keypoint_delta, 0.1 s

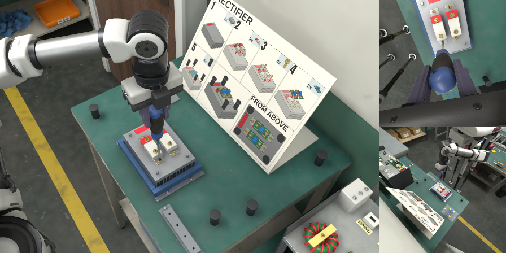R -73 670 527, -1 100 0, 86 1 51, 33. Base. Camera 906, 0 80 60, 100 0 0

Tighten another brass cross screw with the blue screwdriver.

R501501501502500522498500478 B500500500
